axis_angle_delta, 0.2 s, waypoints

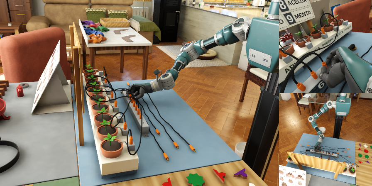R 641 -246 842, 74 33 -58, 46 -88 8, 0, tips 22 36 106, 19 58 109, 7 45 63, -10 43 56, -22 42 51. Base. Camera 998 842 1414, -32 -85 -42, -94 33 5

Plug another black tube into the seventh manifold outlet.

position: -0.1 0.4 -0.7; rotation: 0.45 0.44 0.78 0.8; gripper: 0.1; thumb: -0.2 1.9 -1.3; index: 0.4 -1.9 -1.3; middle: 0.0 -0.1 0.0; ring: 0.0 0.0 0.0; little: 0.0 0.0 0.0
base: 0.0 0.0 0.0
